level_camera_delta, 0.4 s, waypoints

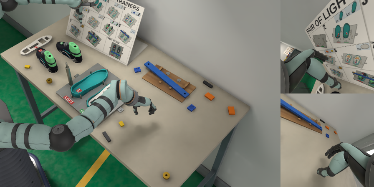R 21 1122 829, 0 100 0, 99 0 15, 44, tips 13 11 105, 18 67 105, 3 67 105. L -299 1032 1365, 0 100 0, 22 0 -98, 76, tips 12 6 104, 18 -81 107, 3 -85 106. Base. Camera 1195, 1 77 64, 100 -1 0

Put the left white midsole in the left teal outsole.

R499499502500500500501t500500500i500500500m500500500 L499501502500500500499t500500500i500496499m500500500 B500486519
